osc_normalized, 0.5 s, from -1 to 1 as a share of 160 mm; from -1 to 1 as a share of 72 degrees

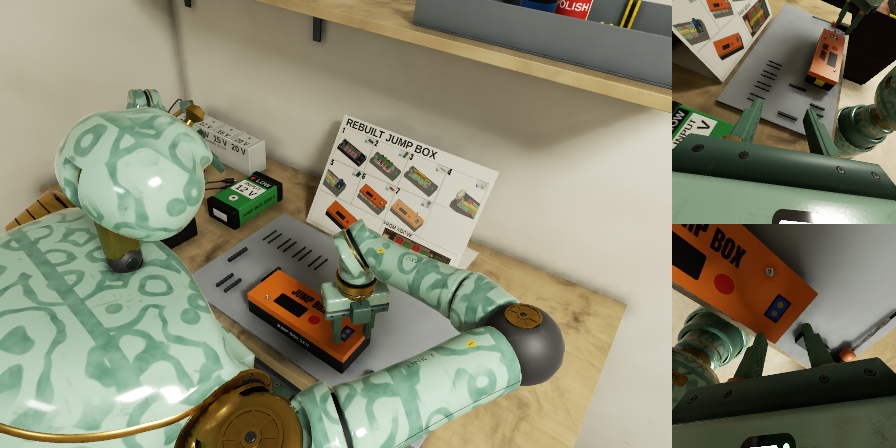R 411 -84 99, 1 -1 -100, 84 -55 2, 46. L 454 401 201, 25 -77 -58, -95 -30 0, 54. Base. Camera -56 -440 804, 59 52 -61, 69 -72 5

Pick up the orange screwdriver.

[0.076, -0.414, 0.001, 0.005, 0.006, 0.757, 0.16, 0.000, 0.000, 0.000, 0.000, 0.000, 0.000, 0.01, 0.000, 0.000, 0.000]
